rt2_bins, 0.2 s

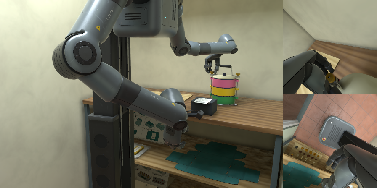R 190 -6 886, 14 92 -36, -29 -31 -91, 35, tips 17 21 124, 26 72 125, 6 73 124, -15 73 121. L 223 768 1046, 0 -1 -100, 81 -58 0, 27, tips 16 -25 123, 25 -68 125, 6 -69 124, -13 -40 65. Base. Camera 356 -883 1244, -35 91 -21, 93 36 -1

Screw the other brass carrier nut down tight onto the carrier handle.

0 128 128 128 128 128 128 163 128 128 128 128 128 128 128 128 128 128 128 128 128 128 128 127 127 131 182 128 128 128 128 128 128 128 128 128 128 128 128 128 128 128
